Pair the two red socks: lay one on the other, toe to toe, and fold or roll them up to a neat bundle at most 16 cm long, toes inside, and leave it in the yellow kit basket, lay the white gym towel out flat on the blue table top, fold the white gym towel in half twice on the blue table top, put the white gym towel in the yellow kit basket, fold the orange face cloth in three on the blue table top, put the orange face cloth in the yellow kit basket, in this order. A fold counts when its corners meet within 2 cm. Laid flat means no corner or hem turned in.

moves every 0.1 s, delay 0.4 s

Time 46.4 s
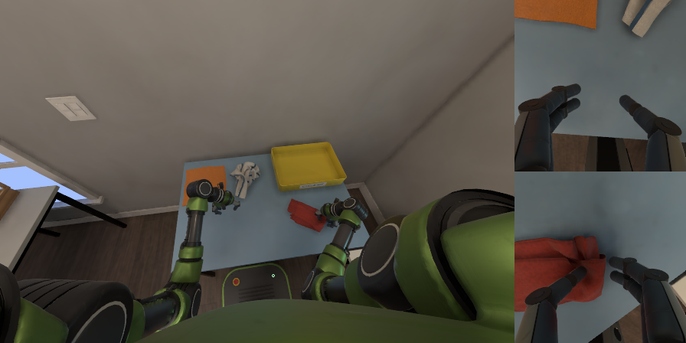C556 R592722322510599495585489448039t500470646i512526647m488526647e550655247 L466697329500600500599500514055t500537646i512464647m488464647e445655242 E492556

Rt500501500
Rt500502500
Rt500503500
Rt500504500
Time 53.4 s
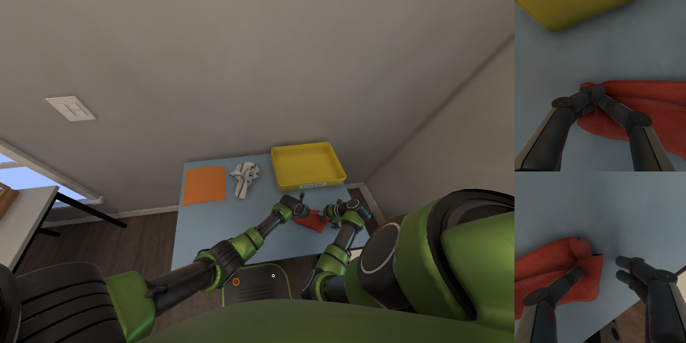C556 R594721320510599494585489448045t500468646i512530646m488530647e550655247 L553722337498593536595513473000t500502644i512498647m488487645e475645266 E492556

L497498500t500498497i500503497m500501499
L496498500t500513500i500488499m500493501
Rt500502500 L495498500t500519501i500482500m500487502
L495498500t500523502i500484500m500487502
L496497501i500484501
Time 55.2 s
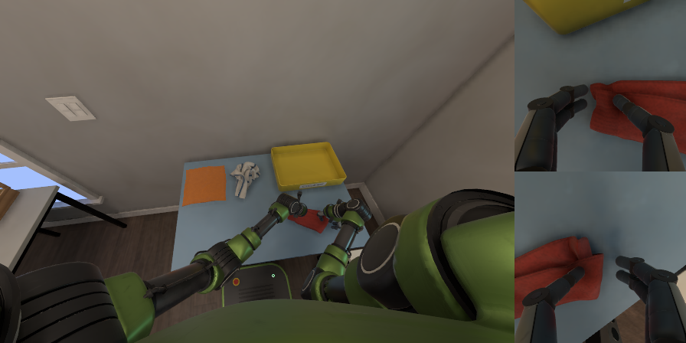C556 R594721320510599494585489448045t500468645i512530646m488531647e550655247 L550720338498593536595513473035t500526646i512475647m488474647e473647265 E492556

R476490505501497502500 L416482490491481496500t500497500i500503500m500502500
R475492505501497503500m500501500 L412485489490479496500t500502501i500499501m500500501
R475492505501496502500 L411487489490479496500
R475494505501496503500 L411488489489479496500i500499500
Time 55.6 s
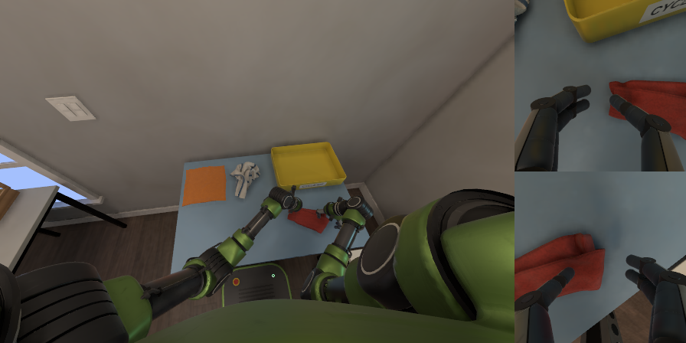C556 R591715321509599495585489449075t500453645i512546647m488545647e549654246 L535706338497595532598510480025t500521645i512479646m488479646e461651257 E492556

R474496506502496503500 L411490490490480497500
R473498506502496503500 L411492491490480497500
R473499506502496503500 L412493491490480497500
R474500505501496502500 L416494492491481497500
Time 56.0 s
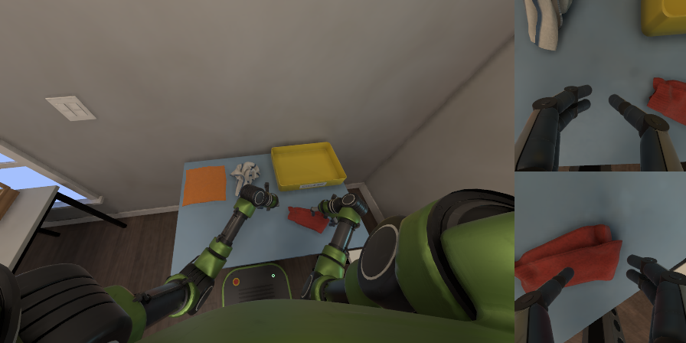C556 R583712323507600496588492453075t500453645i512546646m488546647e549654244 L506700335497598520600503503025t500522645i512479647m488479647e449654246 E492556

R478500505501497502500 L429495493492485498500
R484500503501498502500 L446497495494488498500
R491500502 L468498497
R496500500 L485499498
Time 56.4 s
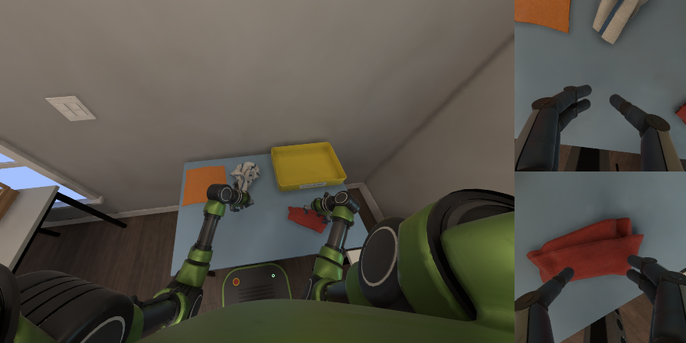C556 R574711326504600498590496457076t500453645i512546646m488546647e550654242 L476697332498600507597500526026t500522645i512479646m488479647e445655239 E492556

L495499499499499501500
L499500499
hold
hold
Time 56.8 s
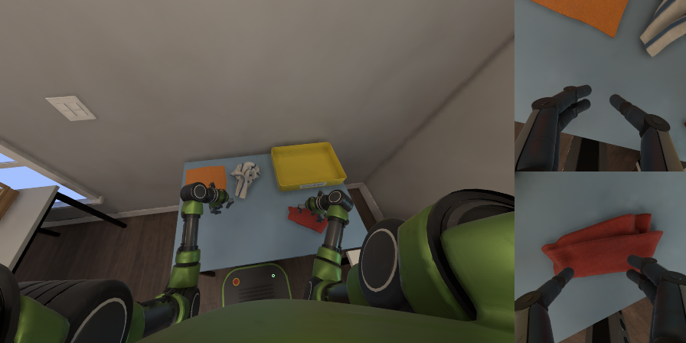C556 R569711327502600499591498459076t500453645i512546646m488546647e550654241 L459696331501600501592499538026t500522645i512479646m488479647e445655238 E492556

hold
R500507500500499500500
R501514501500498500500
R501521501500497500500
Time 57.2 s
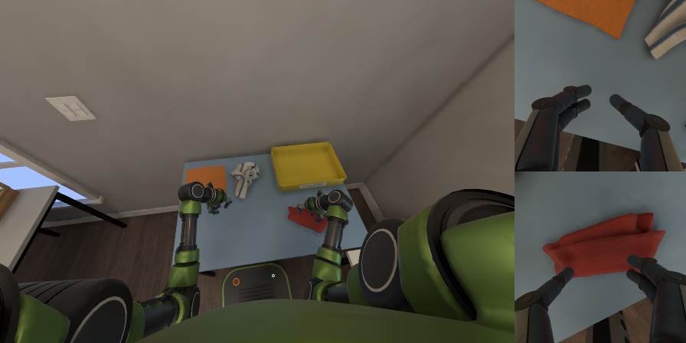C556 R569712327502600499591498459076t500453645i512546646m488546647e550654241 L458696331500600500592500539026t500522645i512479646m488479647e445655239 E492556

R501523501500496500500
R501523500500496500500
R501521500
R501514500500498500500
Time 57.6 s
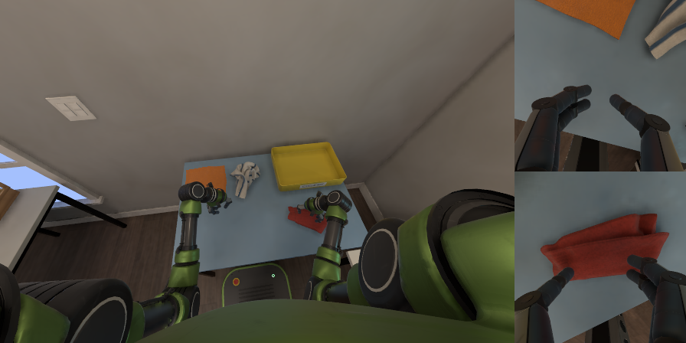C556 R569716328502600499592498460076t500453645i512546646m488546647e550654242 L458696331500600500592500539026t500522645i512479646m488479647e445655239 E492556

hold
hold
hold
hold
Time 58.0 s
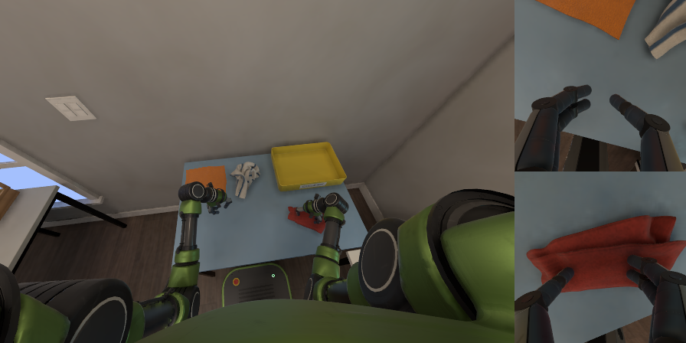C556 R569723328502600499593498464076t500453645i512546646m488546647e551654244 L458696331500600500592500539026t500522645i512479646m488479647e445655239 E492556

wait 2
Rt500505500i500495500m500495500
hold
Rt500505500i500495500
Rt500505500i500495500m500495500
Rt500505500i500495500m500495500
Rt500505500i500495500m500495500
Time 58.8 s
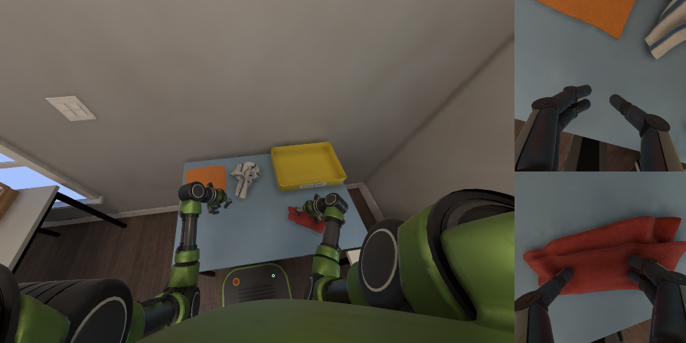C556 R569723328501600499593498464073t500454645i512545646m488544647e551654244 L458697331500600500592500539026t500522645i512479646m488479647e445655239 E492556

Rt500505500i500495500m500495500
Rt500505500i500495500m500495500
Rt500505500i500495500m500495500
Rt500505500i500495500m500495500
Rt500505500i500495500m500495500
Rt500505500i500495500m500495500
Rt500505500i500495500m500494500
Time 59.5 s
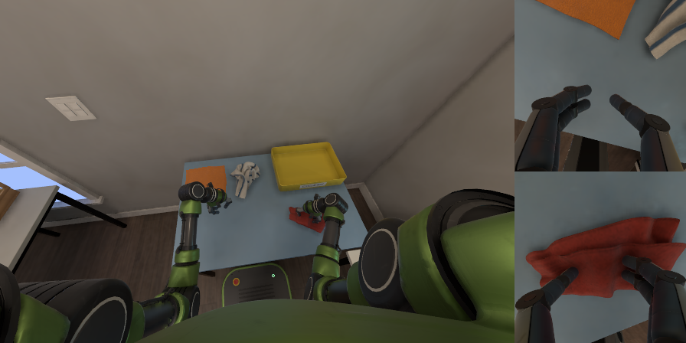C556 R569723328501600499593498464061t500460645i512538646m488537647e551654244 L458696331500600500592500539026t500522645i512479646m488479647e445655239 E492556

Rt500505500i500495500
Rt500505500i500495500m500494500
Rt500505500i500495500m500494500
Rt500505500i500495500m500494500
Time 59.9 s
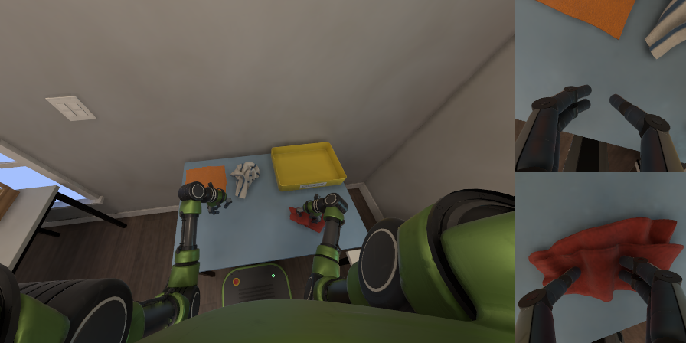C556 R569723328502600499593498464052t500464645i512534647m488533647e551654244 L458696331500600500592500539026t500522645i512479646m488479647e445655239 E492556

Rt500505500i500495500m500494500
Rt500505500i500495500m500494500
Rt500505500i500495500m500494500
Rt500505500i500495500m500494499
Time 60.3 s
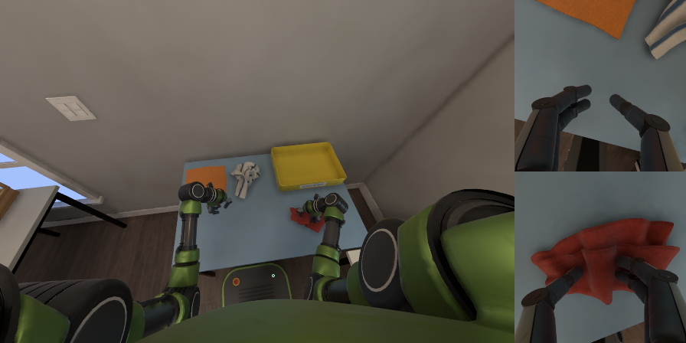C556 R569723328502600499593498464043t500468646i512530647m488527647e551654244 L458696331500600500592500539026t500522645i512479646m488479647e445655239 E492556

Rt500505500i500495500m500493499
Rt500506500i500495500m500493500
Rt500506500i500495500m500494500
Rt500506500i500494500m500494500
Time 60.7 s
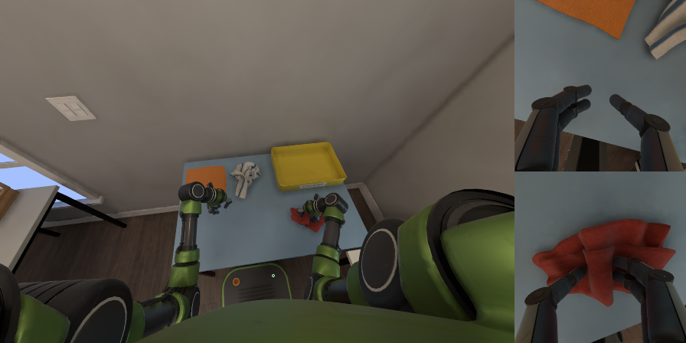C556 R569723328502600499593498464034t500472646i512525647m488522647e551654244 L458696331500600500592500539026t500522645i512479646m488479647e445655239 E492556

Rt500506500i500494500m500493500
Rt500506499i500494499m500493499
Rt500507499i500494499m500493499
Rt500502499i500494499m500492499
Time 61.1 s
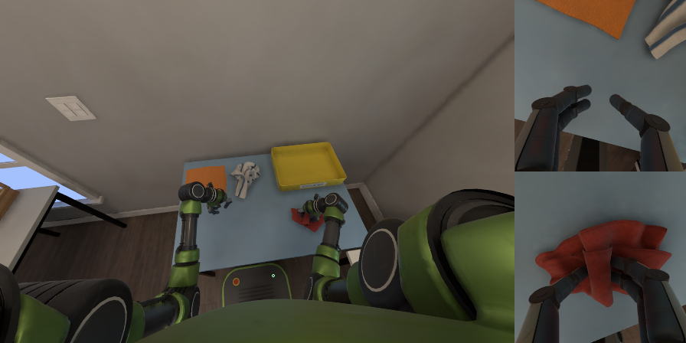C556 R569723328501600499593498464025t500477646i512521647m488516647e551654244 L458696331500600500592500539026t500522645i512479646m488479647e445655239 E492556

hold
Ri500495500m500493499
Ri500495500m500492499
Rt500501500i500494500m500497499
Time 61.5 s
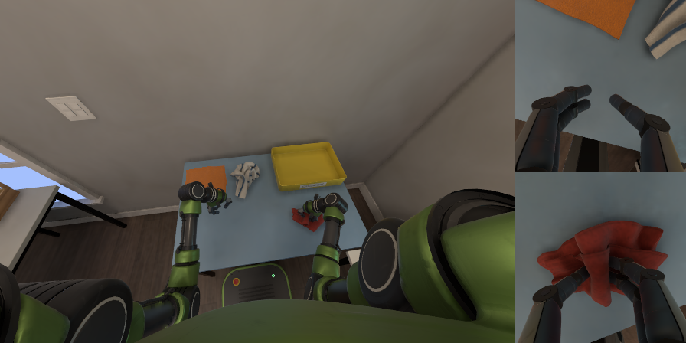C556 R569723328502600499593498464017t500480646i512516647m488511647e551654244 L458696331500600500592500539026t500522645i512479646m488479647e445655239 E492556

Ri500494500
Ri500493499
Ri500492499
Rt500505499i500494498m500494498
Rt500510496i500491496m500490496
Rt500515494i500488494m500487494
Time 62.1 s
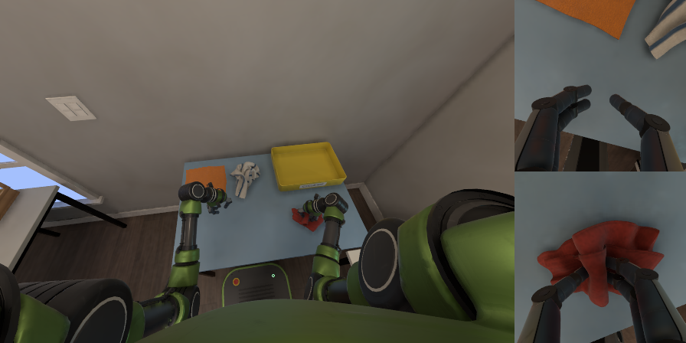C556 R569723328502600499593498464015t500478646i512511648m488508648e551654244 L458696331500600500592500539026t500522645i512479646m488479647e445655239 E492556

hold
Rt500514495
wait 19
R500500499
R500499499
hold
R499499498
R499499498
hold
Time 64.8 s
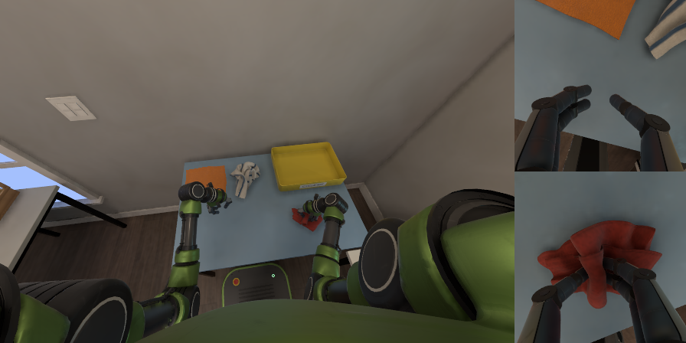C556 R569723328502600499593498465010t500480645i512508646m488506647e551654244 L458696331500600500592500539026t500522645i512479646m488479647e445655239 E492556

hold
R500485499501500500500
R500470499502500500500
R500450499504500500500
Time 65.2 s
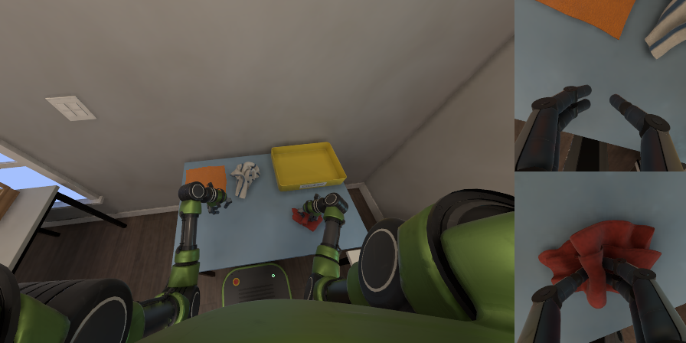C556 R569723328502600499593498465010t500480645i512508646m488506647e551654244 L458696331500600500592500539026t500522645i512479646m488479647e445655239 E492556

R500438499504500500500
R500431499504500501500
R503430502504501501500
R511433512504505501500
